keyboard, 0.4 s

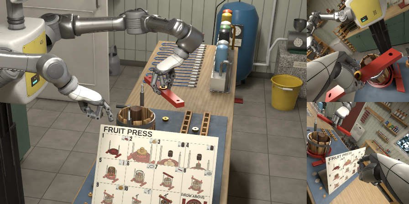R -181 740 1317, 0 100 0, 97 0 25, 0, tips 27 85 102, 31 118 131, 5 43 69, -11 41 63. L 59 792 1698, 1 100 -1, 90 -1 44, 28, tips 15 -29 134, 26 -72 136, 6 -73 136, -11 -47 60. Base. Camera 1110, 1 45 89, 100 -2 0

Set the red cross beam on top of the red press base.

L> a80 r13 w1 e27 x15
